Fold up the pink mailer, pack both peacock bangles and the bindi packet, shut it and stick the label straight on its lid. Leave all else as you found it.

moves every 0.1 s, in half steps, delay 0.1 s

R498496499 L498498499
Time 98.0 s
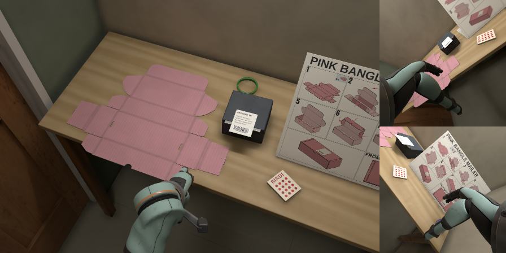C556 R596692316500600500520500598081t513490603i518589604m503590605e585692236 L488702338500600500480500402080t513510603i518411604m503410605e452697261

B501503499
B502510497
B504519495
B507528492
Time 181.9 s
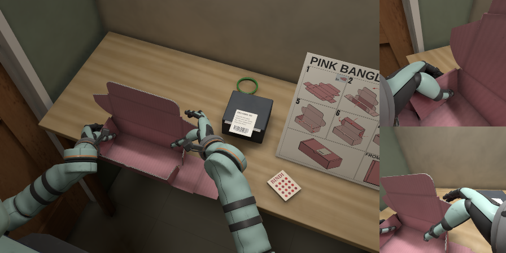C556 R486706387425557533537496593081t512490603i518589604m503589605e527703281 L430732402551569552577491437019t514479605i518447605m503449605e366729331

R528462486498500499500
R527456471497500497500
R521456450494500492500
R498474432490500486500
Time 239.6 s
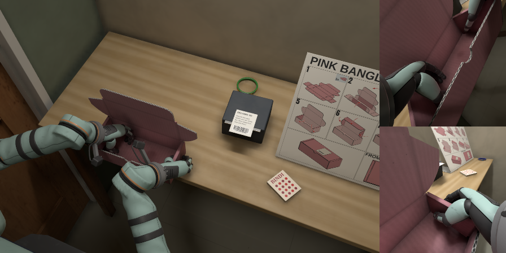C556 R482734381501570572599508490007t516530603i517550604m503548606e479728285 L440736392501600501430501429029t513479603i517436605m504437605e352709365

R499514504t498503499i500499500m501494498
R499506504t499501500i500499500m501498499
R499498504t500499500i500501500m500501500
R499488504t500498500i500501500
R499480504t500498500i500502500m500501500
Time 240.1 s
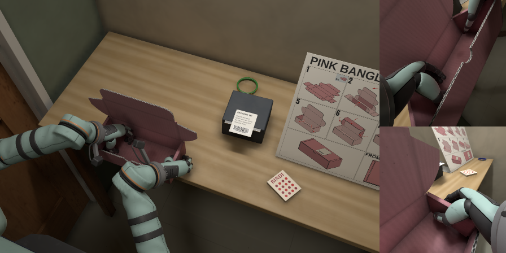C556 R482734381501570571599508490008t516529603i517551604m503549607e478728286 L440736392501600501430501429029t513479603i517436605m504437605e352709365

R497476501t500498500i500502500m500502499
R498470499502498501500t499494500i500506500m500506499e506496508
R503450497500490500500t498487501i500513501m500519499
R511434493497482501500t498485501i500515501m501515499
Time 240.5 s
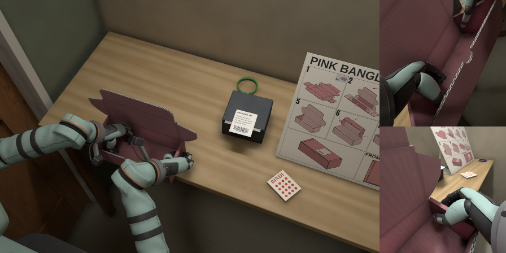C556 R482729381500569573599509491015t516526603i517554604m503552606e478728287 L441736392501600501430501429029t513479603i517437605m504438605e352709365

R516444491495476503500t498489501i500510501m501511499
R518462489492468504500i500503500m500503499e539494498
R521472488492466504500t499498500m500501500e561490495
R521474488494466504500t499499500e570486492
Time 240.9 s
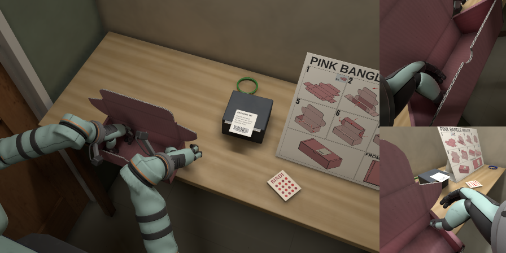C556 R485718379485571568599511510043t514512604i517568605m503568605e483727288 L441736392501600501430501429029t513479603i517437605m504438605e352709365

R520478490496466505500e565484488
R520480492497464503500e559484486
R521484494499464504500e559482482
R522488497503466505500e559480475
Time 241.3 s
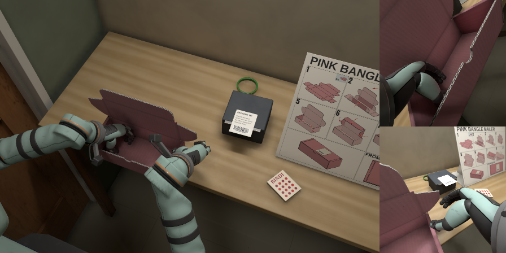C556 R489713376464573558591515539044t513511604i517567605m503568605e500723284 L441736392501600501430501429029t513479603i517437605m504438605e352709365

R524490498505466504500
R525494500507466504500
R525496502509466505500
R524496504509466505500
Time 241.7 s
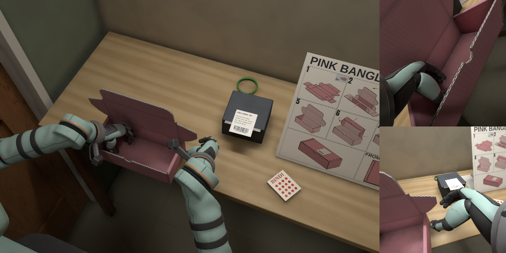C556 R494711376449570550579515559044t513511604i517567605m503568605e509719279 L441736392501600501430501429029t513479603i517437605m504438605e352709365

R523498506509466505500
R523498508511468506500
R521498511511468506500
R519498519513468506500
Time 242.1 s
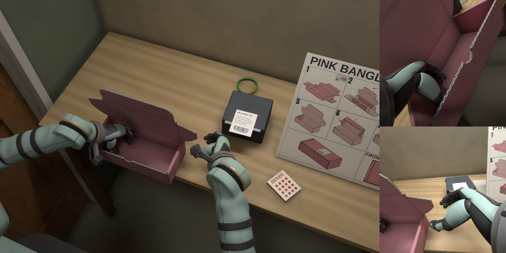C556 R499711377433564538558513581044t513511604i517567605m503568605e518714275 L441736392501600501430501429029t513479603i517437605m504438605e352709365

R514496534515470505500
R506494551518472504500
R499492565520472503500
R496494568522474503500
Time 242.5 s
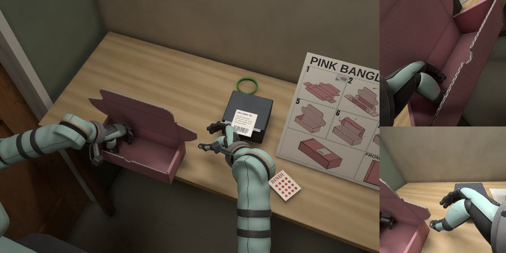C556 R502709386423557528537504593044t513511604i517567605m503568605e518711286 L441736392501600501430501429029t513479603i517437605m503438605e352709365

R479496550520478503500
R464498526516482501500
R470498502508490501500
R484500484e491512490
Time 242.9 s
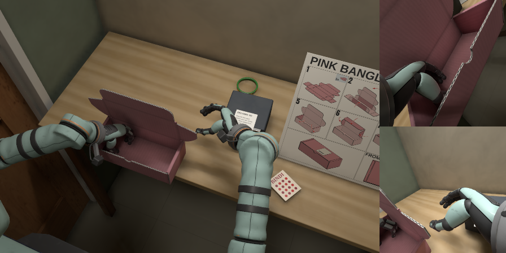C556 R497709395417551523521491597044t513511604i517567605m503568605e514711293 L441736392501600501430501429029t513480603i517437605m504438605e352709365

R492502474e492516478
R489502469
R481500468
R472500470
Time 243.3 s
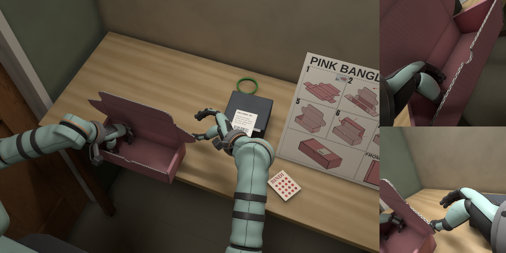C556 R495709390417551523521491597043t513512604i517567605m503568605e513713289 L441736392501600501430501429029t513479603i517437605m504438605e352709365

R466502476t501497500
R461502485
R458500494
R458500501t502496501
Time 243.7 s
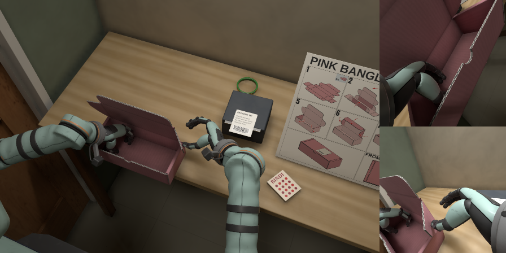C556 R488710384417551523521491597042t511513604i517567605m503568605e512716284 L441736392501600501430501429029t513480603i517437605m504438605e352709365

R474498502t503496501
hold
R497498501
Rt502500500
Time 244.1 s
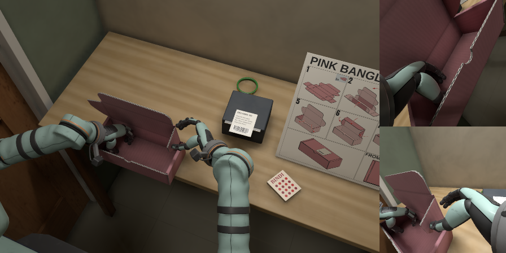C556 R483710384417551522521491597046t512509605i517567605m503568605e510717284 L441736392501600501430501429029t513480603i517437605m504438605e352709365

R495498503t501501500i500498500m500497500
R485498508t500504500i500495500m500495500
R475498513m500495500
R475498517t500504500i501495500m500495500
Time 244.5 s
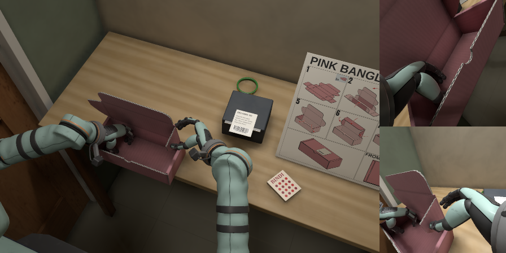C556 R481710385417551522521491597042t512510605i517564605m503564605e509718285 L441736392501600501430501429029t513480603i517437605m504438605e352709365

R482498517t501500500i501496500m500495500
R487498513i500496500m500495500
R490498509i500496500m500495500
R495498509i500496500m500495500
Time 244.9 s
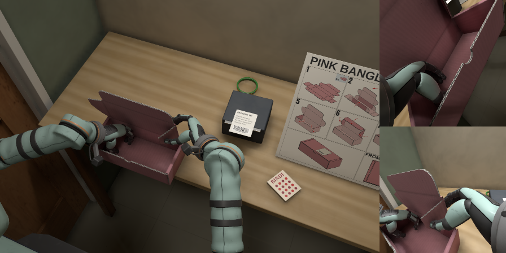C556 R478710388417551522521491597036t512510605i518559605m504558605e508718288 L441736392501600501430501429029t513480603i517437605m504438605e352709365

R497498508i500496500m500495500
R496498505i500496500m500495500
R496498505i500496500m500495500
Ri500496500m500495500e490504505
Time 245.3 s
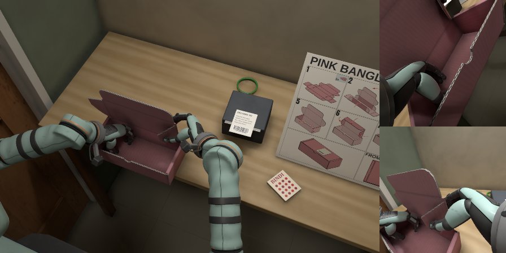C556 R477710390417551522521491597032t512509605i518555605m504553605e507717289 L441736392501600501430501429029t513480603i517437605m504438605e352709365

R495498503i500496500m500495500
Ri500496500m500495500
R497498501i500495500m500495500
Ri500495500m500495500
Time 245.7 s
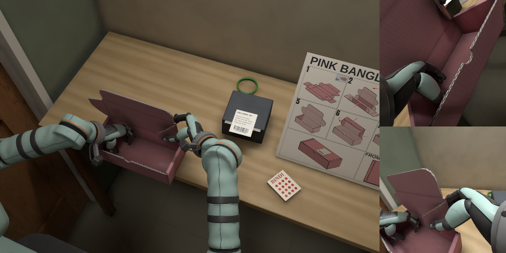C556 R477710390417551522521491597026t512509605i518549605m504546606e506718290 L441736392501600501430501429029t513480603i517437605m504438605e352709365

Ri500495500
Ri500495500m500499500
Rt501512499i499497498m500497498 Le511524474
Rt502524496i499490495m500493496 Le524548447
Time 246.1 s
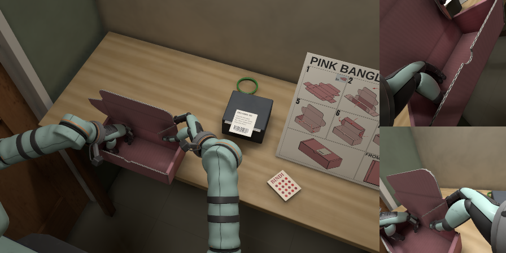C556 R477710390417551522521491597023t512509605i518545606m503544606e506718290 L441736392501600501430501429029t513480603i517437605m504438605e353711363

Rt503533491i499484491m501490494 Le534556436
Rt502528491i499483491m501489494 Le540552431
Rt501521492i499483491m501487494 Le536538443
Rt500513496i500487495m499489496
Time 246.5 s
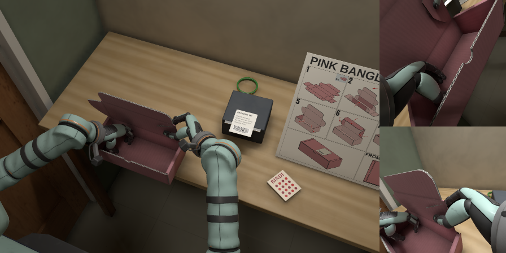C556 R476710390417551522521491597002t514525603i516540603m505540604e506718290 L441736392501600501429501429029t513480603i518437605m504438605e359720352

Rt501516495i499486494m500489495
Rt501520493i499485493m501489494
Rt502524491i499484491m501489493
Rt502524490i498485491
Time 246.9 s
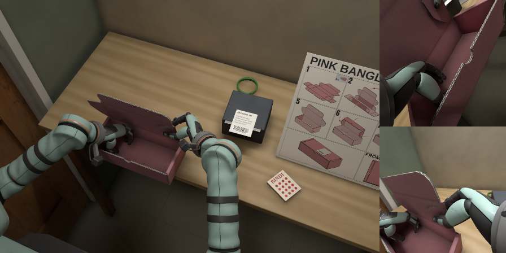C556 R477710390417551523521491597002t513523604i517538604m504538605e506718290 L441736392501600501430501429029t513480603i517437605m504438605e361722349

L496490499
L496456499
L498424499t500503501i500499501
L497414495m500499500
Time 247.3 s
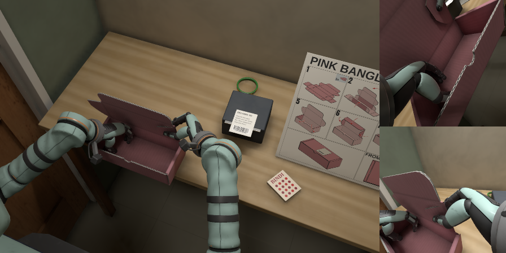C556 R477710391417551523521491597002t513523604i517537603m503537604e506718290 L440732392500600500430500429033t512483604i517437605m504437605e363721350

L488426479
Rt500521493i499489494m501492495 L472446459e499496504
Rt500517495i499492496m501494496 L461464440e480502497
L455478432
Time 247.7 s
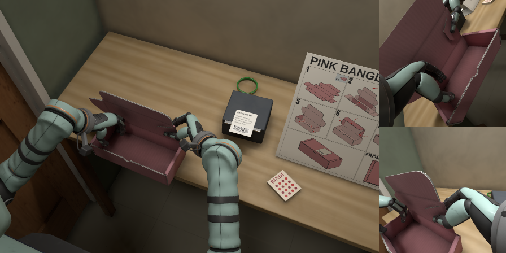C556 R477710390417551523521491597002t513523604i517537603m503537604e506718289 L438717388500600500430500429036t513485605i517436606m504436605e367720352

Rt499517495 L444488458497500503500
Rt500518494i500490495 L430492502494502504500
Rt499517495i500491495 L423496529494504506500
L419496534494504506500
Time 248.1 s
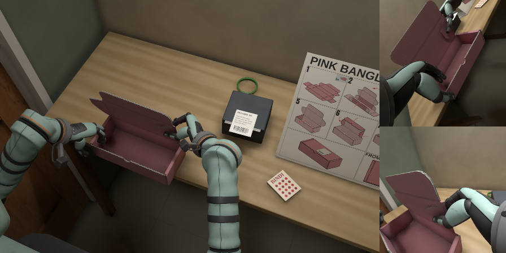C556 R477710390417551523521491597002t513523604i516537604m504537604e506718289 L425714380499600499429499429036t513485605i517436606m504436605e360722349

Rt500518494i500490495 L419496534496504507500
Rt500521492i499489494m500492495 L421496535496504507500e445488507
Rt500524491i499487493 L441496525496502505500e463492502
Rt500525490i499486492m500491494
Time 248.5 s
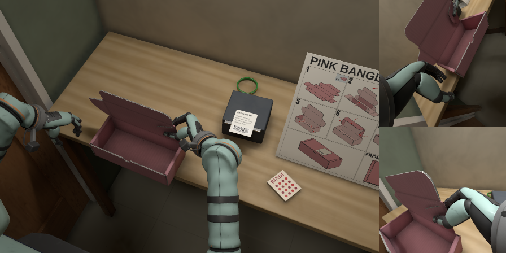C556 R477710390417551522521491597002t513523604i517537603m504537604e506718289 L407714388495600495427493432036t513485605i517436606m504436605e346719351

Ri498487492 L496498501
Rt499518494i499492496m500493496
Rt499516495m500494496
B505498500
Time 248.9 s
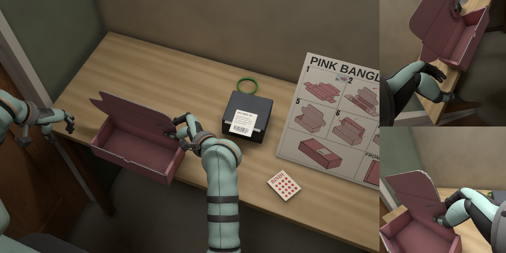C556 R477710390417551523521491597002t513523604i517538604m504537604e506718289 L404714389494600494427491432036t513485605i517436606m504436605e344719351

Rt499519493i499489494m500492495 B516493500
Rt499517495i500490495m500493496 B529486500
Rt499516495i499491496 B540481500
Ri499492496 B546480500
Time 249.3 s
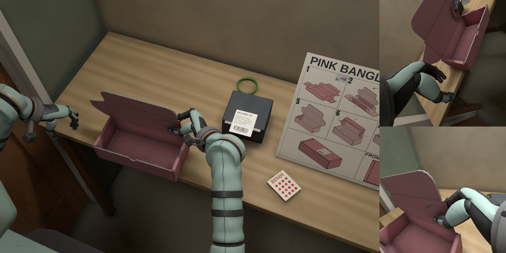C556 R481709395417552523521491597002t512523604i517537604m504538605e512718295 L409713393494600495427492432036t513485605i517436606m504436605e350719356

Rm500492495 B544480500
Rt499519493i497491495 B537483500
Rt498522492i496489494m500493495 B525489500
Rt498524490i496486492m501493495 B511495500
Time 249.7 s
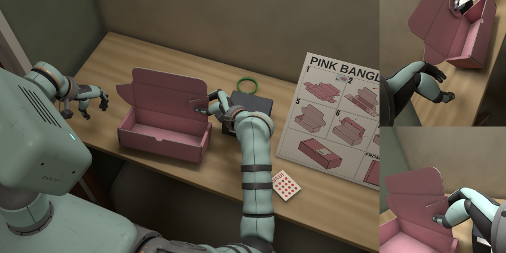C556 R498711411417551522521492597002t515523603i520539604m504536604e527718309 L426714409493600494427491432036t513485605i517436606m504436605e365719370

Ri497484491
Rt497520494i498485492m501493496
Rt498517495i498486493
Ri498488494
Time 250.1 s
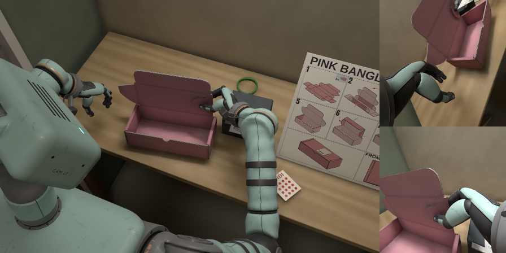C556 R499709411417551523521491597002t512524603i517538604m503538605e529718310 L427713410494600495427492432036t513485605i517436606m504436605e367719372

Rt501519494
Rt500521493m502491495
Rt500524491i498487493
Rt501527490i497486492m502490494
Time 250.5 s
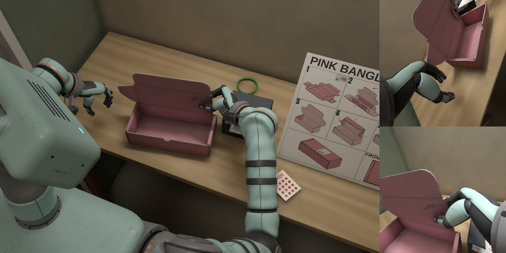C556 R499710412417551522521491597002t512523604i518537604m503537605e529718311 L427714410494600494427491432036t513485605i517436606m504436605e367719372

Rt501528489i497484491m502489493
R501498498500498500500t500520494i498488494m502491495
R499498496502490501500t500507498i499496498m500497498
R498498493503482499500t500499500i500501500m500501500
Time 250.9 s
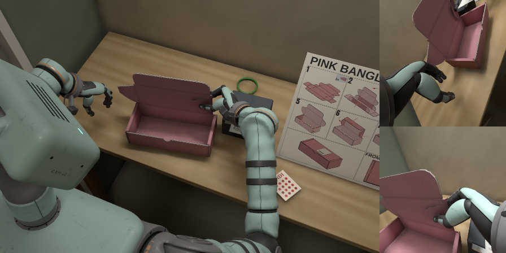C556 R499710412417551521519491598002t512523604i518537604m503538605e530717311 L427714410494600494427491432036t513485605i517436606m504436605e367719372

R498498493503478499500t500499499
R498500493502478501500t500499500i500502500m500502500
R497498495500486500500t500498500i500502500m500503500
R499498496t500496500i500508500m499509501
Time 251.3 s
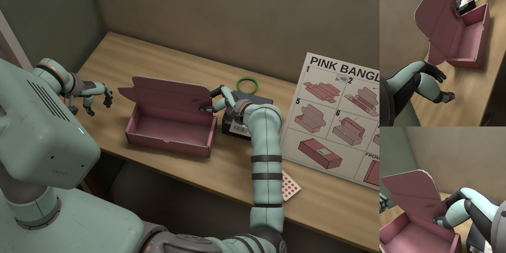C556 R499710410414551509504490599007t512520604i518540604m503540605e532715314 L427714410494600494427491432036t513485605i517436606m504436605e367719372

Rt500491500i501522501m500520500
R500496494t500485500i500525500m500521500
R503496492t501487500m501513499
R506498489t501494500i499507500m501508500
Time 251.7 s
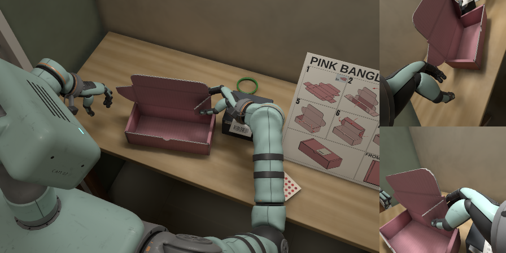C556 R499710410414551508503490599034t512512604i518559605m502557605e532715313 L427714410494600494427491432036t513485605i517436606m504436605e367719372

R512498483t501500500i500500501
R521498482t500502500
R528498486t500503500i500499500
R537498489498500499500t500503501
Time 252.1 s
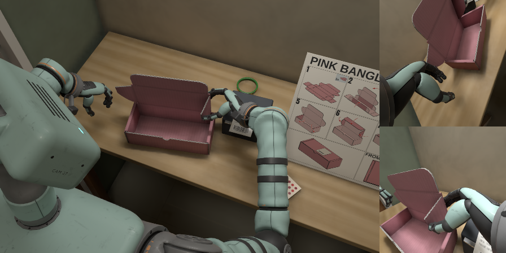C556 R502710407415551508503490599046t513506604i518565606m503564605e534715311 L427714410494600494427491432036t513485605i517436606m504436605e367719372

R562498491489500496500t500504501
R575496489482500492500t500504500
R541500472485500480500t500505500e534476488
R498504451496498469500
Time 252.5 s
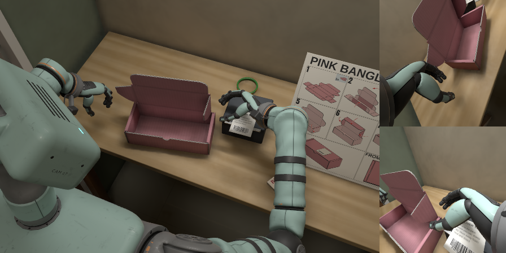C556 R515710405416554504503497600042t513510605i518565605m503565605e542709310 L427714410494600494427491432036t513485605i517436606m504436605e367719372

R481502443501496465500
R479502442501496465500
R479504442501496465500
R480502447501494465500e511494466
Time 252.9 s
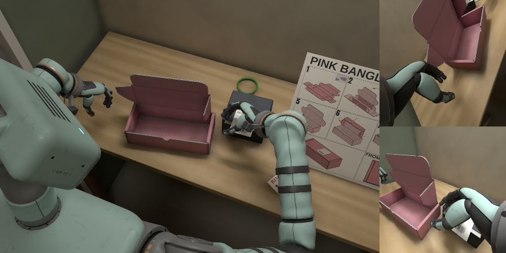C556 R514712393433574502502498600039t513513605i518565605m503565605e546708300 L427714410494600494427491432036t513485605i517436606m504436605e367719372

R472502457501494465500e508494484
R464502469501494465500e508492501
R454500487501492465500e504492525
R445498501501490466500e499490548
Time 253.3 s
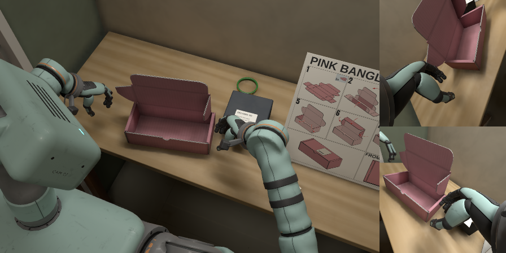C556 R507714383459591502496497600039t513513605i518565605m503565605e548706297 L427714410493600494427491432036t513485605i517436606m504436605e367719372

R439498507499490466500e492490563
R437498513499492464500e484490573
R442502527501490466500e475490580
R452510543502490469500e466494582
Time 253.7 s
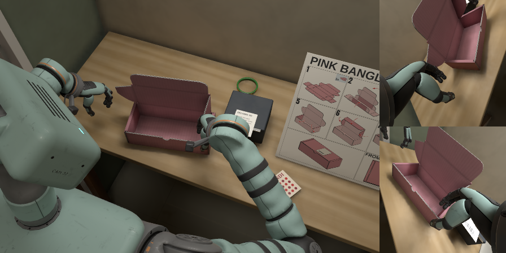C556 R497715385482598500490499599039t513513605i518565605m503565605e547705308 L427714410493600494427491432036t513485605i517436606m504436605e367719372

R473526561501492477500e462502563
R494546570502492488500
R502572545502496494500
R502586513
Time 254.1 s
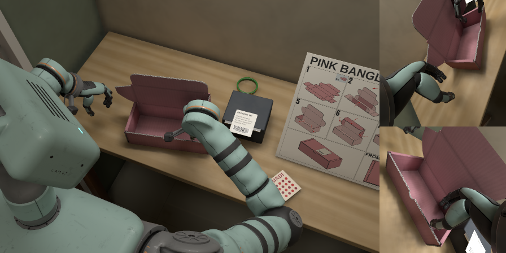C556 R491722398499600499483501599039t513513605i518565605m503565605e539705322 L427714410493600494427491432036t513485605i517436606m504436605e367719372

R502562501
R501530498
R501518498
R501516498
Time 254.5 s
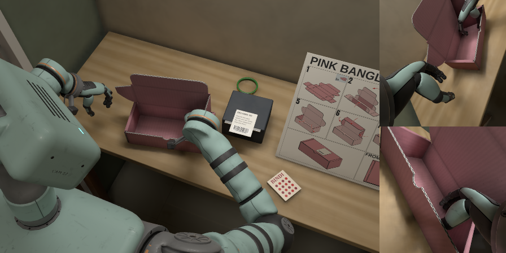C556 R491736400500600500483500598039t513513605i518565605m503564605e536710318 L427714410494600494427491432036t513485605i517436606m504436605e367719372

Rt500501500
hold
Rt500501500
hold
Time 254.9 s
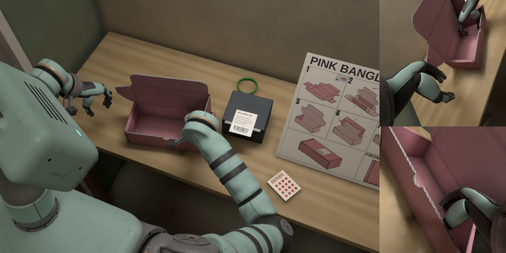C556 R491736400500600500483500598039t513513605i517565605m503564605e536710318 L427714410494600494427491432036t513485605i517436606m504436605e367719372

Rt500502500 L500496500499498497500t500502500i500498500m500498500
Rm501501500 L499496504494492487500t500504500i500496500m500496500
L497496508489486477500
L497496509486482474500
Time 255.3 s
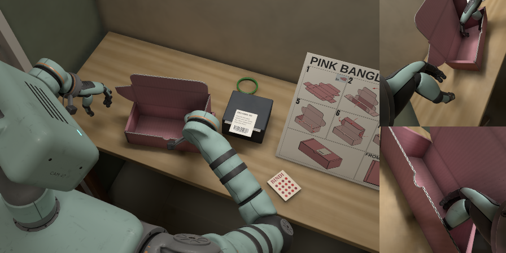C556 R491736400500600500483500598039t513513604i517565605m503564605e536710318 L427714410498600492428493431039t512486605i517434606m504434605e367720371

Rt500503500i501500501 L495498509486480472500e512518470
Rm500501501 L495498509486480472500e516520465
L497498509486480472500e515516469
L497498509486480472500e514516471
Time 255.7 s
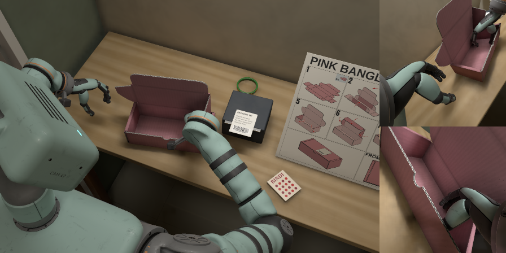C556 R491736400500600500483500599039t513513604i518565605m504565605e536710318 L427713412521596482438499421044t512489605i517432606m504432605e369724364

Rm499500500 L497498508486482472500e516516472
Rt500504500 L499498510486482472500e520514473
L498498512486482472500e517510474
L500498513486482472500e499506478
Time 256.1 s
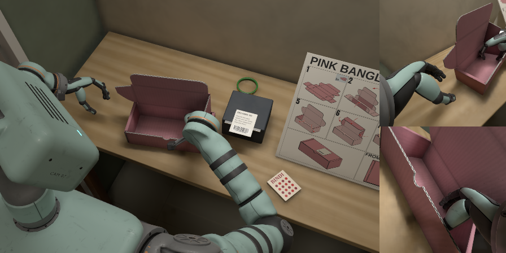C556 R491736400500600501483499599039t513513604i518564606m503565605e536710318 L427713414544586477451502413044t512489605i517432606m504432605e373727358

L504496518486482472500e495504484
L513494532489486471500e499500496
L525490546494490468500e508498507
Rt500505500 L537486565500494468500e514492528
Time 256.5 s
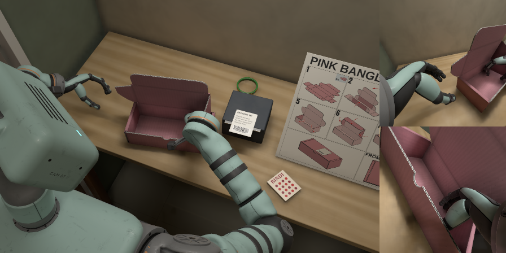C556 R491736400500600501483499599039t513513604i518565606m503565605e536710318 L430712420568569475463503407044t512489605i517432606m504432605e373727356

Ri501500500 L549484573503498472500e528488541
L556486553504500474500e528492530
Rt499505500 L556490523505500479500e525500508
L531496496504500489500e509504492
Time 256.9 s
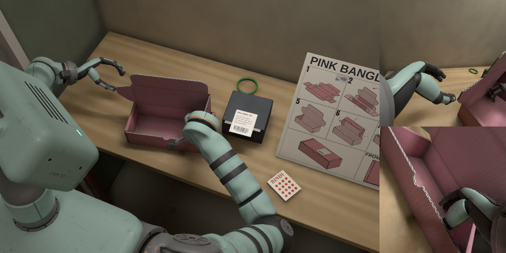C556 R491736400500600500483500599039t513513605i518564605m503565605e536710318 L439709433580555476465510407044t512489605i517432606m504432605e377726362

L506498481e486504485
Rm501500500 L494502475e470504482
Ri500500499 L491502470e476506477
Rt499506499 L499504464e489510471
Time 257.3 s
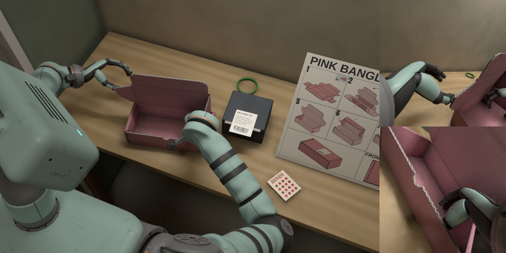C556 R491736400500600500483500599039t513513605i518565605m504565605e536710318 L442709429583552477466513407043t513488605i517432606m504432605e374727358

L507504460e498512468
L515502463t501502500e503510472
Ri500500501m499501501 L524502466t501503500e498506480
L533502471e493502489
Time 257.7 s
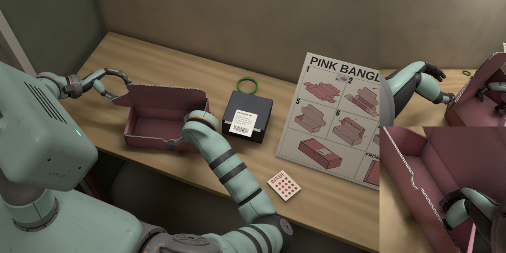C556 R491736400500600500483500598039t512512604i518564604m504564605e535710318 L444710421583552477466514407041t511486604i517432606m504432605e373729352

Rt501508500 L537502479t502505500e504502493
L525498489t503505500e509502497
Ri500501501m499502501 L510498495e504502499
hold
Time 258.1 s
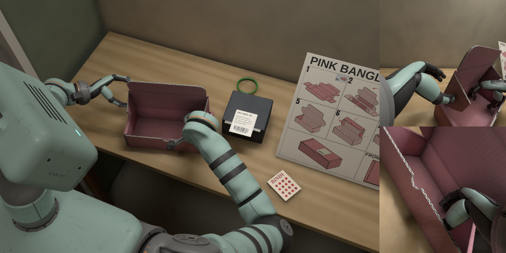C556 R491736400500600500483500598038t512513604i518564605m504564605e536710318 L449710417582552477466514407045t511490604i517432606m504432605e374729351

hold
Rt502508499i499501500 L517498499t501497501i500503500m500503500e497498508
L530498499t501494501i500505500m500505500e495494515
L531498502t500494500i500505500m500505500e504496514
